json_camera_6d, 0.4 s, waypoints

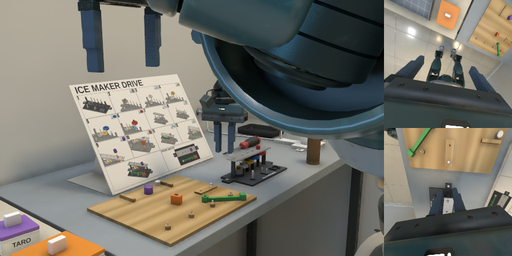R 85 52 1064, 1 98 21, -92 -7 38, 22. L -89 -92 557, 1 98 21, 51 -19 84, 110. Base. Camera 1226, -1 -98 -21
{"right": {"position": [0.085, 0.052, 1.064], "rotation": [-0.387, 0.193, -0.902, -0.922, -0.071, 0.381], "gripper": 0.022}, "left": {"position": [-0.089, -0.092, 0.557], "rotation": [-0.863, -0.099, 0.496, 0.505, -0.187, 0.843], "gripper": 0.110}, "base": [0.000, 0.000, 0.000]}

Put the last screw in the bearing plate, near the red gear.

{"right": {"position": [0.071, 0.056, 1.047], "rotation": [0.180, 0.202, -0.963, -0.984, 0.051, -0.173], "gripper": 0.022}, "left": {"position": [-0.089, -0.092, 0.557], "rotation": [-0.863, -0.099, 0.496, 0.505, -0.187, 0.842], "gripper": 0.110}, "base": [0.000, 0.000, 0.000]}
